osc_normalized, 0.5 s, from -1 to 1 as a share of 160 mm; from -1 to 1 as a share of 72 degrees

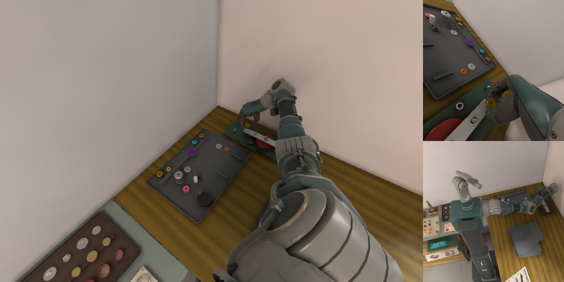R 437 -637 76, 1 -1 -100, 87 49 1, 19, tips 14 27 125, 24 61 125, 6 61 125, -10 43 55, -22 42 50. Base. Head -46 48. Camera 107 -63 683, 47 -48 -75, -72 -70 0

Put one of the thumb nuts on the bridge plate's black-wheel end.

[0.012, 0.007, -0.066, 0.011, 0.010, 0.000, 0.91, 0.000, 0.000, 0.000, 0.000, 0.000, 0.000, 0.000, 0.000, 0.000, 0.000, 0.000, 0.000, 0.000, 0.000, 0.000, 0.000, 0.000, 0.000, 0.000, 0.000]
